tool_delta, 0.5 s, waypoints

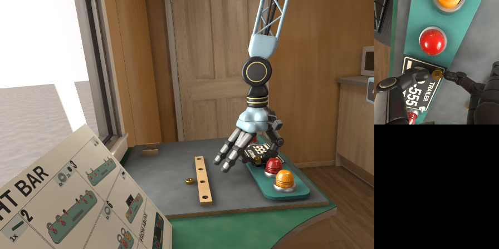R 192 338 755, -1 100 0, -95 -1 -30, 31, tips 0 -28 158, 30 125 156, 0 26 160, -30 124 157. Base. Camera 381, -2 26 97, 100 9 0

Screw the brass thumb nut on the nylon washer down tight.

R500502500500500501482t500510500i500500500m500490500r500501499
